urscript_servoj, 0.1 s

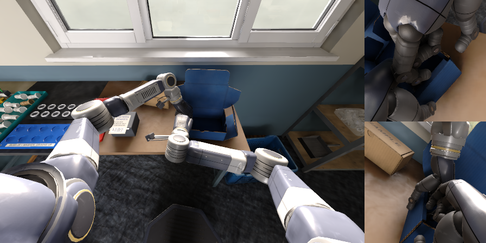R joints 0 52 -83 96 -8 -92 83, 485 91 69, 40 4 -91, 91 3 40, 31, tips 15 13 109, 15 75 114, 6 44 74, -10 40 66, -21 39 59. L joints 24 74 -81 57 99 -80 -74, 547 93 30, 4 16 -99, 23 96 16, 10, tips 17 -34 124, 23 -60 124, 6 -59 123, -10 -43 56, -22 -42 51. Torso joints 498. Base. Head 10 50. Camera 108 14 575, 63 11 -77, 17 -99 0
servoj([0.0054, 0.9133, -1.4526, 1.6799, -0.1408, -1.6049, 1.4405]) # right
rq_move(172) # right
set_thumb([0.015, 0.013, 0.109]) # right
set_index([0.015, 0.075, 0.114]) # right
set_middle([0.006, 0.044, 0.074]) # right
set_ring([-0.010, 0.040, 0.066]) # right
set_little([-0.021, 0.039, 0.059]) # right
servoj([0.4125, 1.3002, -1.4221, 1.0008, 1.7254, -1.3933, -1.2829]) # left
rq_move(229) # left
set_thumb([0.017, -0.034, 0.124]) # left
set_index([0.023, -0.060, 0.124]) # left
set_middle([0.006, -0.059, 0.123]) # left
set_ring([-0.010, -0.043, 0.056]) # left
set_little([-0.022, -0.042, 0.051]) # left
set_torso([0.498])
set_base([0.000, 0.000, 0.0000])
set_head([0.1729, 0.8742])

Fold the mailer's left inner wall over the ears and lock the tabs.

servoj([0.0054, 0.9073, -1.4487, 1.6656, -0.1147, -1.5970, 1.4321]) # right
rq_move(176) # right
set_index([0.015, 0.073, 0.113]) # right
set_ring([-0.010, 0.041, 0.065]) # right
set_little([-0.021, 0.040, 0.059]) # right
servoj([0.4132, 1.2977, -1.4202, 0.9961, 1.7276, -1.3918, -1.2881]) # left
rq_move(254) # left
set_thumb([0.015, -0.042, 0.121]) # left
set_index([0.023, -0.057, 0.124]) # left
set_middle([0.006, -0.058, 0.123]) # left
set_ring([-0.010, -0.042, 0.057]) # left
set_little([-0.021, -0.042, 0.051]) # left
set_base([0.000, 0.000, -0.0002])
set_head([0.1713, 0.8740])
